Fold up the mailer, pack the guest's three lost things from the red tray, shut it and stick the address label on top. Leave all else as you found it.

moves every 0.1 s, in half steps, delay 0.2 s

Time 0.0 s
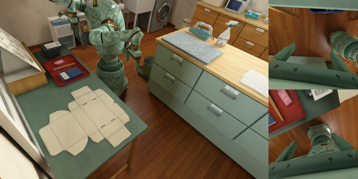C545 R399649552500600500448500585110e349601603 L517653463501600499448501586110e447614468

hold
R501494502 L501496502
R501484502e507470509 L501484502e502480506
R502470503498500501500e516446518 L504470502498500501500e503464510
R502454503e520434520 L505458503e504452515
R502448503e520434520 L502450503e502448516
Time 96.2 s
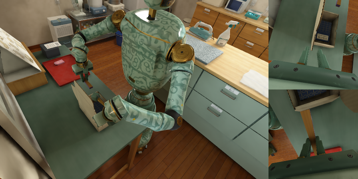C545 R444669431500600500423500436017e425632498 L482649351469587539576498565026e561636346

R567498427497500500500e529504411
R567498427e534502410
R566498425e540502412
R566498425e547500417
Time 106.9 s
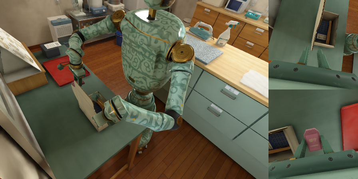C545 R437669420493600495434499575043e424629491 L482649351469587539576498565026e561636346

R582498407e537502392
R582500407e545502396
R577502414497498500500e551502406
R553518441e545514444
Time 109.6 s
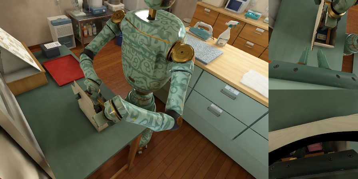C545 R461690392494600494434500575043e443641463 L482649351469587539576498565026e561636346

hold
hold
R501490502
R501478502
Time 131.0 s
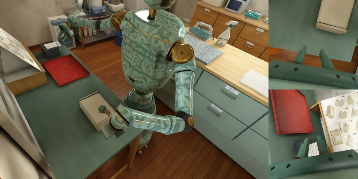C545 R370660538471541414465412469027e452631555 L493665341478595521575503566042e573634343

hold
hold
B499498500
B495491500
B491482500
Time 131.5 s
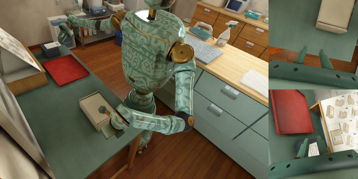C545 R370660538471541414465412469027e452631555 L493665341478595521575503566039e573634343

B487475500
B484470500
B483468500
B484469500
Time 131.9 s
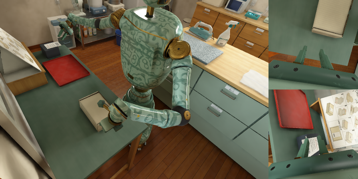C545 R368660547471541414465412469027e450631563 L490665350478595521575503566039e571634350

B486473500
B490480500
B495490500
R502496496
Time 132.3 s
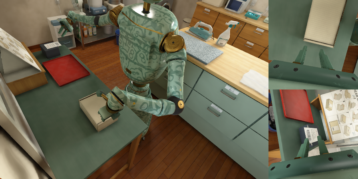C545 R364660561471541413465412470027e446631576 L486665364478595521575503566039e567634364

hold
hold
hold
R495532474500498500500e486524476
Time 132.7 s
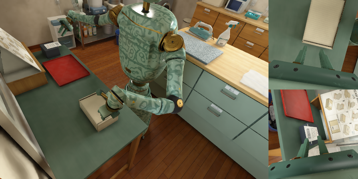C545 R364660562471541414465412469027e445631579 L486665365478595521575503566039e566634367

R488558446500496500500
R485560438500496500500
R486546450
R489530460
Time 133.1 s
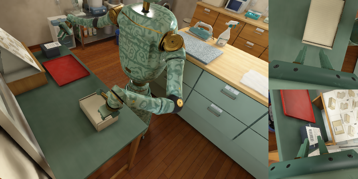C545 R362668555473541413465412469027e443635574 L486665365478595521575503566039e566634367

R492518468
R494504479
R497498490
R500492497
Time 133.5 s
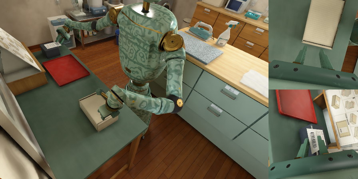C545 R359674547473541413465412469027e441639569 L486665365478595521575503566039e566634367

R502492499
R500494500
hold
R500498500500500500473
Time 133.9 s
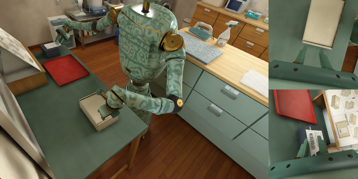C545 R359673546473541413465412469027e441639569 L486665365478595521575503566039e566634367

hold
hold
hold
hold
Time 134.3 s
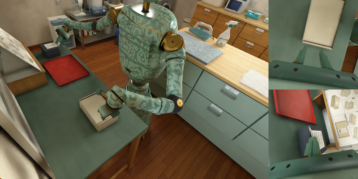C545 R359672546473541413465412469000e441639569 L486665365478595521575503566039e566634367

hold
R502492503
R504482505
R509466508
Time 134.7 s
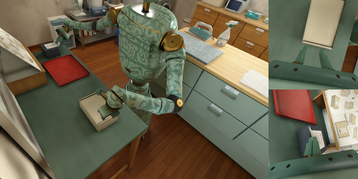C545 R359672546473541413465412469000e441639569 L486665365478595521575503566039e566634367

R512454509
R517444499
R526440482
R543450451
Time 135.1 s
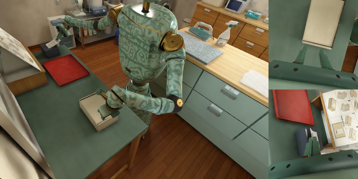C545 R361665547473542413465412468000e445638572 L486665365478595521575503566039e566634367

R558464421
R564482404
R565494395
R567500394
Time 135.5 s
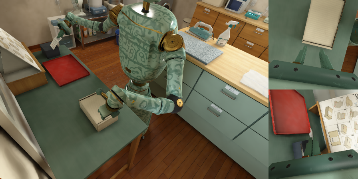C545 R371656535473542413465412468000e456643576 L486665365478595521575503566039e566634367

R567500394
R566500397
R565500395498500501500
R567500394
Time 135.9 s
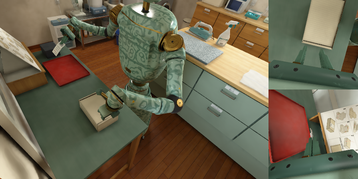C545 R384656512473542413465412468000e467652573 L486665365478595521575503566039e566634367

R567498394
R565500395
R565500395e520532454
R567500394e521536443
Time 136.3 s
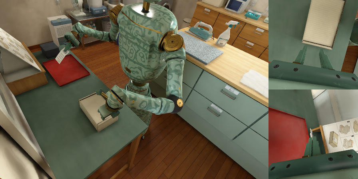C545 R398656490473542413465412468000e474658567 L486665365478595521575503566039e566633367

R567498394e521534436
R568500396e521534430
R566500397e525532422
R566500397e532528414
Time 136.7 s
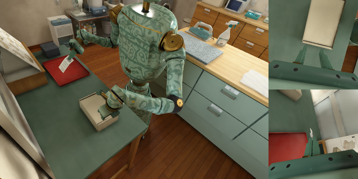C545 R413657464473541413465412469000e480667551 L486665365478595521575503566039e566634367

R568498398e541522409
R573500402e551516409
R577500407e561508416
R582500410e550502440
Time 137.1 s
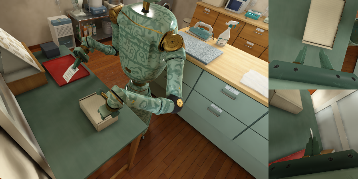C545 R428657442473541413465412469000e488672532 L486665365478595521575503566039e566634367

R586500415e530498464
R588502418e505500478
R590502417e487502480
R589504420e475502474
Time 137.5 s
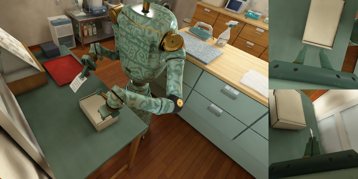C545 R443658425473541413465412469000e495672523 L486665365478595521575503566039e566633367

R589504420500500500500e469500464
R589504420e464496452
R585502420e463492443
R567502437e469490448
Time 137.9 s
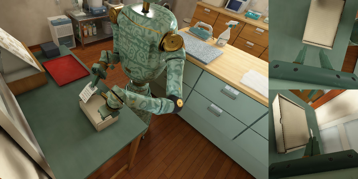C545 R462658406472541413464412469000e491672516 L486665365478595521575503566039e566634367

R548504457501498502500e480492462
R525504480e488496481
R506502495500500500500
hold
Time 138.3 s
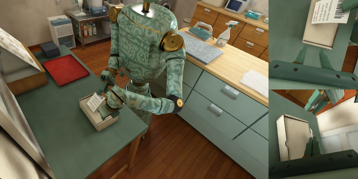C545 R474659394472541413465412469000e486671506 L486665365478595521575503566039e566634367

R498500501
hold
hold
R493508491500502500500e487498493
R486516483500506500500e486496488 L497500505500500500495
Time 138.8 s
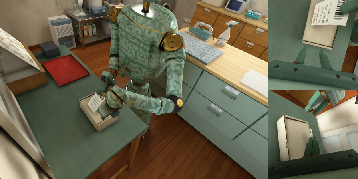C545 R475659394472541413465412469000e485670505 L486665365478595521575503566039e566634367

R490522487500506500500e492498496 L471504525499500498500
R498526497 L444508549498502497489
R502528506 L433512560496502498500
R507530509 L433516563496502498495
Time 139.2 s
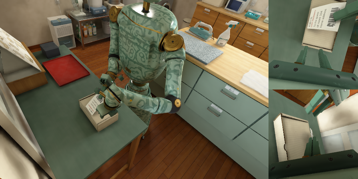C545 R473664391469541414464412470000e483670504 L480666370479596521575502566028e560634368

R513530510 L439526561496502498500
R514528512 L445536556e443528535
R513526513 L464542538499500498500
R511522511 L485542520
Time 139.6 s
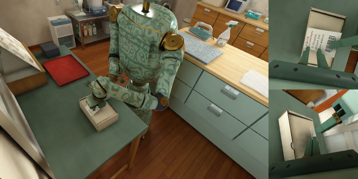C545 R474669393469541414464412470000e483671507 L469671382481596519576502564023e550636371

R509512505 L498532504
L502524499
L500514500
hold
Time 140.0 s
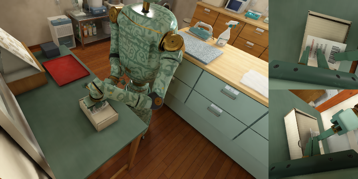C545 R476673394469542414464412470000e484671510 L465678386482597519576502565024e546642377

hold
R500492500498500501516 L502510499498500501500
R501488502
R505488506500496500500
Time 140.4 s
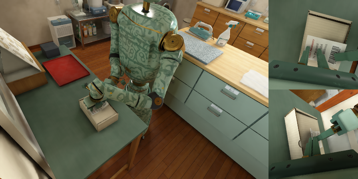C545 R476674394469542415464412470001e485671510 L465678386482597519576502565024e545642377

R507490512500490500500
R510492523500482500500
R514492534500474500500 L500504500
R504488548500472500500 L502494503496500498500
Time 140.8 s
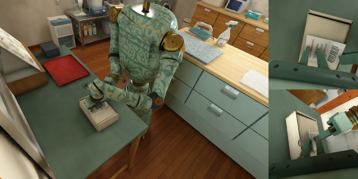C545 R478671396474541413466411469016e483672511 L465679386481597518576502565023e546642377

R486484557500474500500 L509482508493500495500
R457482562499482498500 L525476521491500492500
R435482564500488497500 L541480536487500490500
R422484559 L548496541484500487500
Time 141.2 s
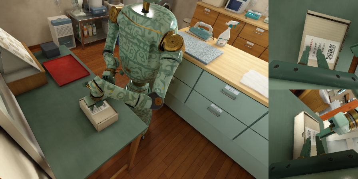C545 R477668407490541409472411463016e470671521 L467677387484598515576503564023e546641376

R421486552500498500500 L544510537483500485500
R431490539 L531520526487500487500
R450494527 L516520513493500491500e495508507
R473498514 L505518503
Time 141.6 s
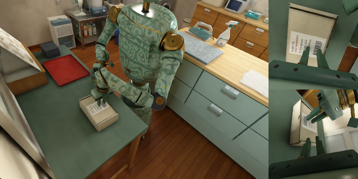C545 R462665419494541409473412462016e453664535 L476677395493600503577504564023e548638373

R491498505 L501514502
hold
L500504500
hold
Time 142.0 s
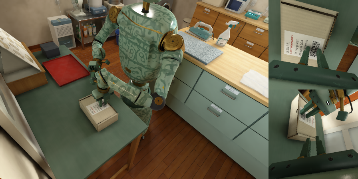C545 R457664422494541409473412462016e447660540 L477680396496600501577503564023e548640375

hold
R494498502500500500504 L501490502
R488494507500500500510 L503476500500498500503
R483490514 L505458493502496503500
R479488519500500500507 L513446484505494503507
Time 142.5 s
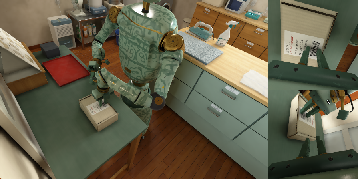C545 R456664422494541409473412462027e447660541 L477679396496600501577502564023e547639374

R478488517 L532442467509492505500
R477488516500500500507 L550446450512490506507e565470469
R477488516 L563460438513490507500e583480476
R478488517500500500507 L569476433515490506506e592488484
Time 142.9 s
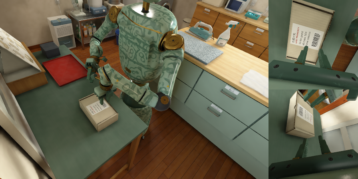C545 R451661426494541409473412462041e443656544 L482668390493600506573502568041e551633369

R478490517 L572486430514490504500e595488491
R478488517500500500503 L570486430512490506503e589484496
R483490514 L556490445508492504500e568486500
R487494510 L540494461507494502500
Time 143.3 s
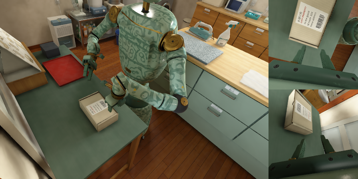C545 R447659429494541409473412462051e439651549 L496662376487598515568498573050e570629364

L520496480503496500500
hold
hold
hold
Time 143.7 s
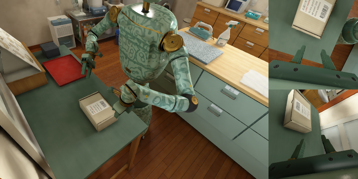C545 R445658431494541409473412462050e437648551 L503661368484597518565496576050e581627364

hold
hold
hold
hold
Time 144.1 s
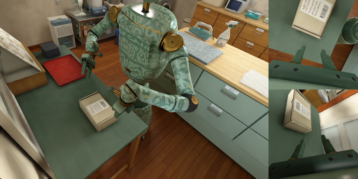C545 R445658431494541409473412462050e437648551 L503661368485597518565496576050e581627364

hold
hold
hold
hold
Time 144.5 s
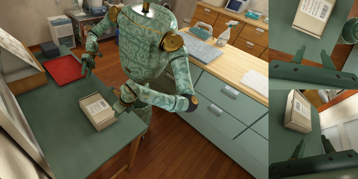C545 R445658431494541409473412462050e437648551 L503661368485597518565496576050e581627364

done
